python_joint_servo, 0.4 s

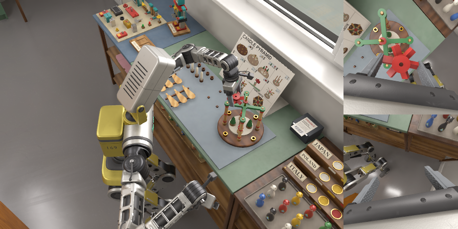R joints 100 95 -70 124 117 -98 -24, 303 -335 290, 17 30 -94, 87 -50 0, 110. L joints 97 40 -70 93 91 -101 24, 496 166 305, 21 -13 -97, -50 -87 1, 80. Torso joints 357. Base. Camera 225 -881 1508, -2 62 -78, 100 -1 -4
right.servo_j([1.753, 1.654, -1.214, 2.164, 2.037, -1.706, -0.420])
right.gripper.move(0.110)
left.servo_j([1.690, 0.695, -1.216, 1.624, 1.591, -1.760, 0.421])
left.gripper.move(0.080)
torso.move(0.357)
base.move(0.000, 0.000, 0.000)

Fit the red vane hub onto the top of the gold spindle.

right.servo_j([1.747, 1.661, -1.221, 2.171, 2.032, -1.695, -0.426])
left.servo_j([1.695, 0.640, -1.246, 1.351, 1.532, -1.725, 0.197])
left.gripper.move(0.070)
torso.move(0.361)
